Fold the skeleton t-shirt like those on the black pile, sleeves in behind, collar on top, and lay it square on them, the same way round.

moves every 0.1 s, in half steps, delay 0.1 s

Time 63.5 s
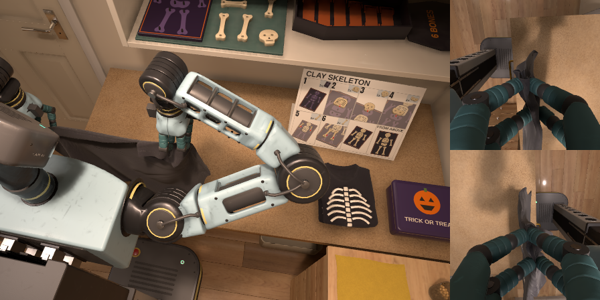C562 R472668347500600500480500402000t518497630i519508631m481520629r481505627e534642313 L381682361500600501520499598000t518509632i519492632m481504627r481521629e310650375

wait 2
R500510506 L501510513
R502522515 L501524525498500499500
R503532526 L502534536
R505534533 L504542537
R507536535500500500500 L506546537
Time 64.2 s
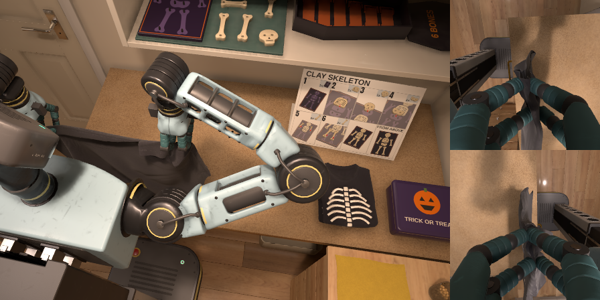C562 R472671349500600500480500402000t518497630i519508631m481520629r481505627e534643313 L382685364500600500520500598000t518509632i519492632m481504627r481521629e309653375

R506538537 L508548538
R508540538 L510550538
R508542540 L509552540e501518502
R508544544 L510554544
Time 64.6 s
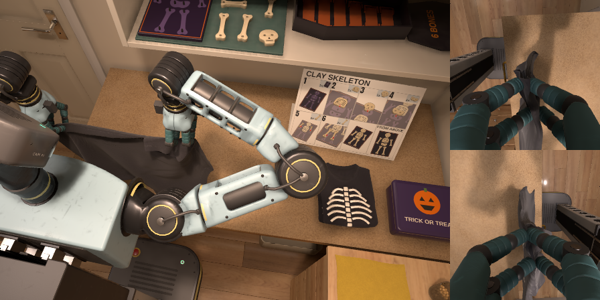C562 R473678355500600499480499402000t518497630i519508631m481520629r481505627e534646315 L383693371500600499520501598000t518509632i519492632m481504627r481521629e309657375

R508546546 L510558546
R509548548 L510560546
R509550548e500512516 L509562548
R509552548504500501500e498512516 L511560551504498499500
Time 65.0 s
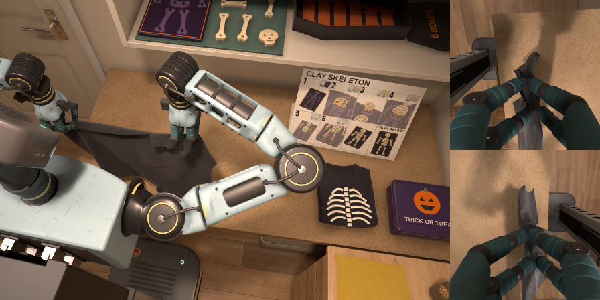C562 R475685363500600499480499402000t518497630i519508631m481520629r481505627e534648318 L385702378500600499520501598000t518509632i519492632m481504627r481521629e310661376

R509554550506500500500e498510516 L511558551506498500500
R510554553509500498500 L510556553511500499500
R511554555511500499500 L510554555511500497500
R511552557511500497500 L511552557511500497500
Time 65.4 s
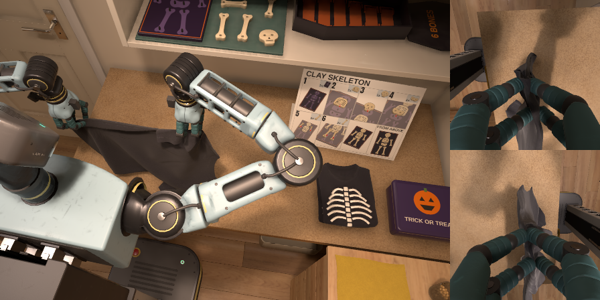C562 R477694372500600501480501402000t518497630i519508631m481520629r481505627e533650321 L387712387500600501520499598000t518509632i519492632m481504627r481521629e311664377

R510552559511500497500 L510552559511500497500
R510552559511500497500 L512552560511500497500
R510554559511500499500 L510554559511500497500m500531471
R511556557513500499500 L510556559513500497500
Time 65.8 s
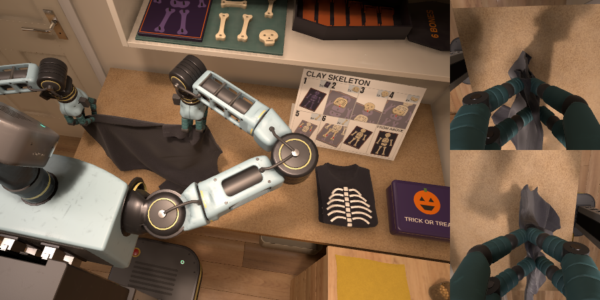C562 R479703382502600506480506402000t518497630i519508631m481520629r481505627e533653325 L389721397501600506520494598000t518509632i519492632m481504627r481521629e313668379

R511556555513500499500 L511558557513500497500
R511556555511500497500 L511558555511500497500
R511556555511500497500 L511558555511500497500
R510556555511500497500 L510556555511500497500
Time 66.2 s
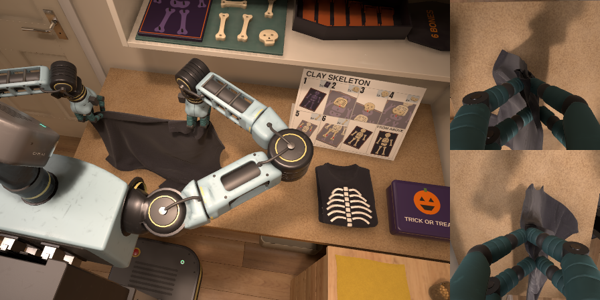C562 R481712391502599512480512403000t518497630i519508631m481520629r481505627e532656329 L391731407503599512520488597000t518509632i519492632m481505627r481521629e316672380

R510556553513500497500 L510556553513500497500
R509554550515500498500e490516522 L509554550515498498500
R509552548518500497500e491512518 L509552548518498497500
R509550548519500497500 L509550548518500495500
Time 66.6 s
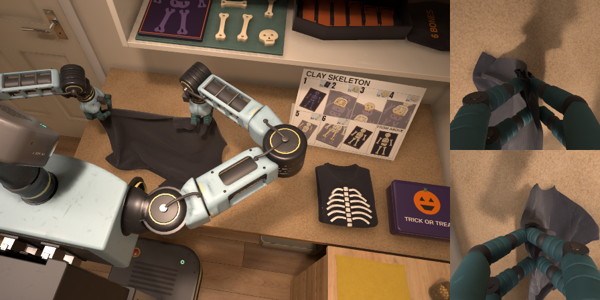C562 R483722400504598517481518403000t518497630i519508631m481520629r481505627e530659333 L393740416503598518520482596000t518509632i519492632m481505627r481521629e319676382

R508550546519500497500 L510550546518500495500e515520504
R508546546519500497500 L510548546518500495500e517518505
R506546543518500497500 L508546544518500497500e519516505
R507544541518500497500 L509544542518500497500
